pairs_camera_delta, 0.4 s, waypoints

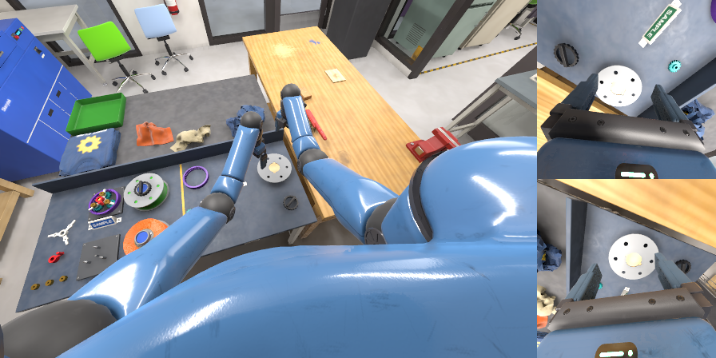R 86 -227 900, 0 48 88, 73 60 -33, 94. L -60 -91 825, 0 48 88, -73 -60 33, 94. Base. Camera 913, 0 -48 -88

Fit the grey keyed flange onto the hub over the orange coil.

R: position x=-3 y=+0 z=-1 rotation rx=+0.1 ry=+0.4 rz=+0.3 | L: position x=-3 y=+1 z=+0 rotation rx=+0.3 ry=+0.4 rz=-0.1 | base forward=-2 left=-40 turn_left=+0.1
